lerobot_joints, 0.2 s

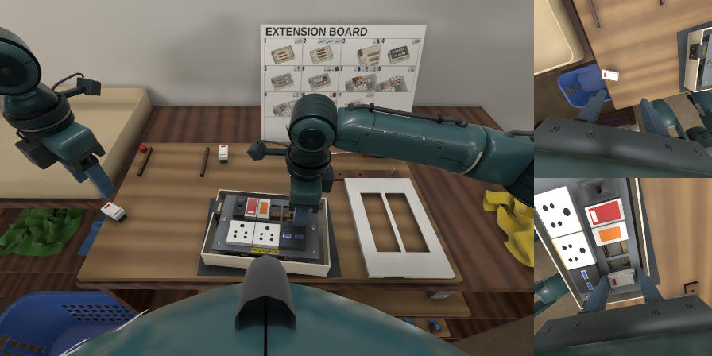R joints 72 28 -82 109 74 -95 -5, 397 -65 81, 1 -1 -100, 99 -10 1, 48. L joints 89 68 -85 116 92 -94 18, 399 297 164, -1 -1 -100, -50 -86 1, 60. Torso joints 380. Base. Head 0 49. Camera 107 0 505, 66 0 -75, 0 -100 0
{"right_j1.pos": 72.2, "right_j2.pos": 27.6, "right_j3.pos": -82.1, "right_j4.pos": 108.6, "right_j5.pos": 74.2, "right_j6.pos": -94.8, "right_j7.pos": -4.7, "right_grip.pos": 43, "left_j1.pos": 88.8, "left_j2.pos": 67.6, "left_j3.pos": -85.4, "left_j4.pos": 115.8, "left_j5.pos": 91.8, "left_j6.pos": -93.5, "left_j7.pos": 18.1, "left_grip.pos": 54, "t1.pos": 380.1, "forward.pos": 0.0, "left.pos": 0.0, "turn_left.pos": 0.0, "pan.pos": -0.2, "tilt.pos": 48.8}

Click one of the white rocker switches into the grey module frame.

{"right_j1.pos": 73.7, "right_j2.pos": 27.5, "right_j3.pos": -80.6, "right_j4.pos": 109.3, "right_j5.pos": 76.2, "right_j6.pos": -96.6, "right_j7.pos": -4.2, "right_grip.pos": 53, "left_j1.pos": 88.1, "left_j2.pos": 64.4, "left_j3.pos": -85.5, "left_j4.pos": 113.4, "left_j5.pos": 91.0, "left_j6.pos": -93.0, "left_j7.pos": 26.3, "left_grip.pos": 54, "t1.pos": 380.1, "forward.pos": 0.0, "left.pos": 0.0, "turn_left.pos": 0.0, "pan.pos": -0.3, "tilt.pos": 48.7}
